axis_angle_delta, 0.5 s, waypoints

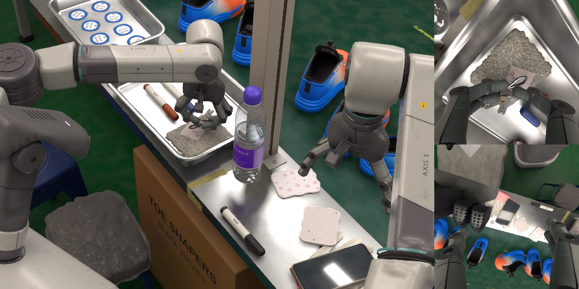R 583 -347 311, 0 0 -100, 0 100 0, 126, tips 0 -75 146, 12 74 147, -12 74 147. L 790 91 28, -1 0 -100, -42 91 1, 11, tips 0 17 130, 12 -5 131, -12 -17 131. Camera -162 -609 1182, 57 40 -72, 59 -81 2

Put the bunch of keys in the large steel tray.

right position: 0.0 0.0 0.0; rotation: -0.56 -0.81 -0.18 0.1
left position: 0.0 0.0 -1.9; rotation: -0.32 -0.92 -0.22 0.3; gripper: 0.0; thumb: 0.0 -0.2 -0.1; index: 0.0 0.0 0.0; middle: 0.0 0.5 -0.2
